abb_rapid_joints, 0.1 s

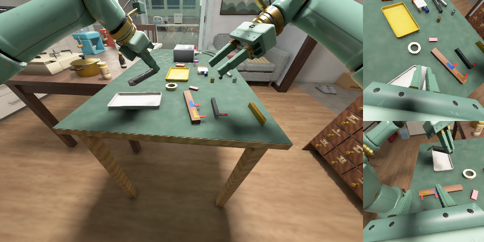R joints 133 12 -72 41 -88 119 -108, 695 -18 173, -26 73 -63, 94 35 1, 60. L joints 137 41 -80 82 -112 90 -19, 755 194 139, 48 -34 -81, -58 -81 -1, 12. Torso joints 12. Camera 328 15 278, 74 14 -66, 18 -98 0
T_ROB_R: MoveAbsJ [132.8,11.8,-72.1,41.3,-87.6,119.1,-107.7], vmax, fine, tool0;
T_ROB_R: g_MoveTo 59.7;
T_ROB_L: MoveAbsJ [136.6,41.5,-80.4,82.3,-112.2,90.5,-19.3], vmax, fine, tool0;
T_ROB_L: g_MoveTo 11.7;
Set_torso [11.6];

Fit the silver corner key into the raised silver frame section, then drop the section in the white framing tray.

T_ROB_L: MoveAbsJ [135.3,42.1,-80.9,78.8,-107.4,91.9,-33.2], vmax, fine, tool0;
T_ROB_L: g_MoveTo 0.0;
